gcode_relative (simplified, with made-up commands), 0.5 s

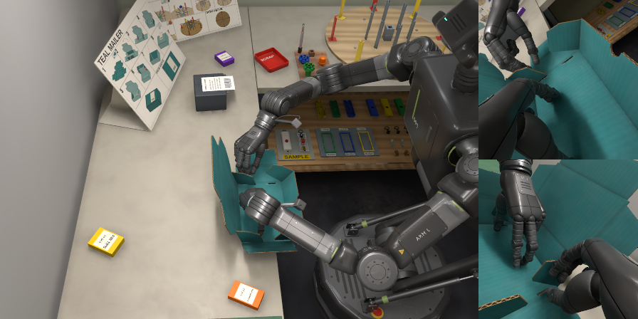R 554 -39 810, 8 38 -92, 74 59 31, 13, tips 15 33 125, 24 60 125, 6 60 125, -10 40 66, -21 39 60. L 540 99 776, 1 -3 -100, -5 100 -3, 96, tips 16 10 122, 23 -104 125, 6 -104 126, -10 -41 66, -21 -39 60. Base. Camera 664 887 1922, -5 -66 -75, -100 5 2

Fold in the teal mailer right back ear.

T1 G91 G1 X14.1 Y35.9 Z-7.0 A-9.0 B-7.9 C-8.1 S12.7
T2 G91 G1 X0.1 Y0.7 Z-0.2
T2 M100 (thumb) 0.3 -2.0 0.5
T2 M100 (middle) 0.3 -0.6 -0.9
